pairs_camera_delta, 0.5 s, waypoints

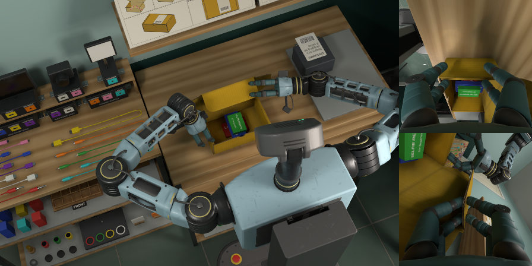R 176 -148 1763, -100 7 6, -5 10 -99, 0, tips 18 -7 125, 19 8 126, -19 5 127, -19 -9 129. L 13 -2 1813, 31 36 88, -33 -82 46, 63, tips 19 40 131, 19 -39 131, -19 -39 131, -19 40 131. Base. Camera 2504, -8 -47 -88

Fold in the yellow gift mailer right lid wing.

R: position x=-1 y=-4 z=-9 rotation rx=-17.5 ry=+0.6 rz=-1.1 grip=+53 thumb thumb_x=+0 thumb_y=-24 thumb_z=+4 index index_x=+0 index_y=+33 index_z=+4 middle middle_x=+0 middle_y=+31 middle_z=+4 ring ring_x=+0 ring_y=-24 ring_z=+1 | L: position x=+0 y=+3 z=+7 rotation rx=-0.3 ry=-0.6 rz=+0.4 grip=+1 thumb thumb_x=+0 thumb_y=+0 thumb_z=+0 index index_x=+0 index_y=+0 index_z=+0 middle middle_x=+0 middle_y=-3 middle_z=+2 ring ring_x=+0 ring_y=+2 ring_z=+1 | base forward=+0 left=+0 turn_left=+0.0
